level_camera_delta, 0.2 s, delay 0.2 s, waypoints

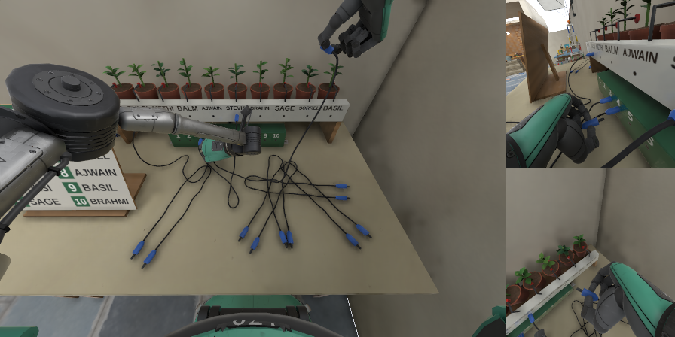R 157 127 431, -50 83 25, 82 35 46, 2, tips 19 33 107, 18 56 109, 7 45 63, -10 43 56, -22 42 51. L -140 449 452, -18 87 46, 98 19 3, 0, tips 18 -37 106, 18 -59 107, 7 -45 63, -10 -43 56, -22 -42 51. Base. Head 0 43. Camera 492, 0 77 64, 100 0 0

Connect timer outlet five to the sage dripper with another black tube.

R497511495500502499498t501513493i503489493m500501500r500500500l501500500 L514517504500504502499t503479486i504520487m500500500r501501500l500500500 B500500501
